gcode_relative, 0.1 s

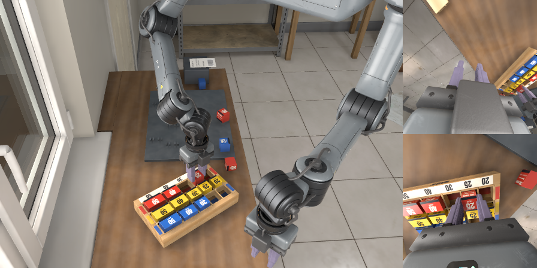R 276 -131 71, 0 0 -100, -97 24 0, 32. L 460 214 204, 0 0 -100, 0 -100 0, 30. Base. Camera 895 374 946, -59 -46 -66, -63 78 1

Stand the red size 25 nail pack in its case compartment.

T1 G91 G1 X0.1 Y-0.1 Z-3.8 A0.0 B0.0 C0.0 S29.8
